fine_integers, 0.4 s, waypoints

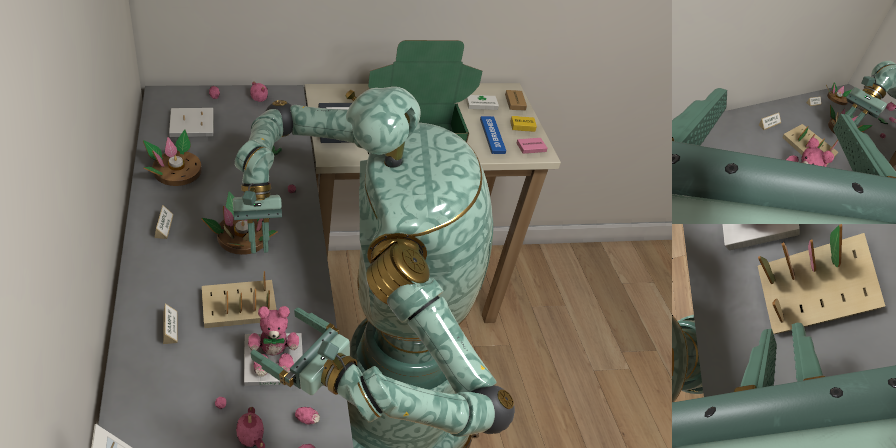R 407 34 115, -11 54 -84, 99 17 -2, 18. L 329 424 291, 80 -59 -8, -59 -81 6, 110. Base. Camera 276 1243 1363, -3 -72 -69, -100 -3 7
40678,3388,11488,-17113,-20174,-4916,1818,32909,42404,29123,19347,-5786,17572,11000,0,0,0

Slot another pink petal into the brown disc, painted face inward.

39941,5325,11149,-16743,-20426,-4941,1818,32893,42363,29145,19338,-5790,17574,11000,7,-1,3
